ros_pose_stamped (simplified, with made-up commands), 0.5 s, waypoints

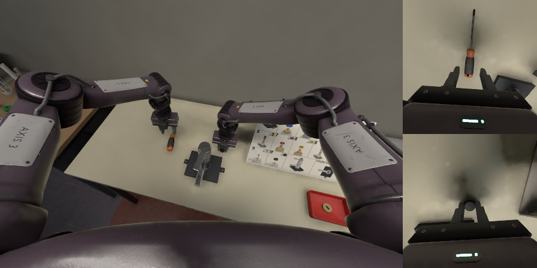R 533 -110 15, 0 0 -100, -25 -97 0, 26. L 585 160 98, 0 0 -100, -7 -100 0, 48. Base. Head 0 55. Camera 130 0 735, 57 0 -82, 0 -100 0
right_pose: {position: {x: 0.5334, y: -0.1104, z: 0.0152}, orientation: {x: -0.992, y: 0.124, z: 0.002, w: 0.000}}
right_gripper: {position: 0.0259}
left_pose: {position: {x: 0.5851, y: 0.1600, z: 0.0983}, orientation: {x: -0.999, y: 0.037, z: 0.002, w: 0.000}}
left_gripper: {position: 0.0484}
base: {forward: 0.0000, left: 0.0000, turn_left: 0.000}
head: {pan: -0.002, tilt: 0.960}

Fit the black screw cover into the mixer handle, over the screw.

right_pose: {position: {x: 0.5017, y: -0.0753, z: 0.1776}, orientation: {x: -0.992, y: 0.124, z: 0.002, w: 0.000}}
right_gripper: {position: 0.0000}
left_pose: {position: {x: 0.5846, y: 0.1609, z: 0.0973}, orientation: {x: -0.999, y: 0.037, z: 0.002, w: 0.001}}
base: {forward: 0.0000, left: 0.0001, turn_left: 0.000}
